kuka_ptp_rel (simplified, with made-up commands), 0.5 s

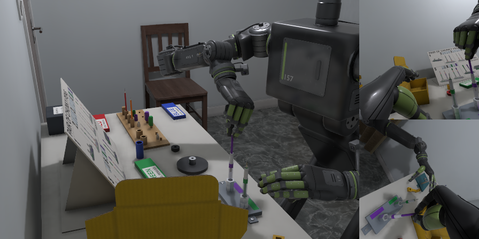R joints 73 34 -68 126 73 -64 -11, 374 18 188, 33 10 -94, -8 99 7, 0, tips 15 38 125, 16 55 126, 7 44 67, -10 41 60, -20 40 55. L joints -14 13 23 127 83 -58 -26, 397 200 122, 42 -67 -61, -74 14 -66, 96, tips 15 12 123, 21 -106 124, 4 -106 125, -13 -107 122, -28 -104 102. Torso joints 393. Base. Camera 967 656 600, -51 -76 -40, -83 56 -1

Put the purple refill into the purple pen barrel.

R: PTP_REL {A1 -5.64, A2 0.79, A3 -3.42, A4 -0.27, A5 -6.49, A6 3.71, A7 -1.53}
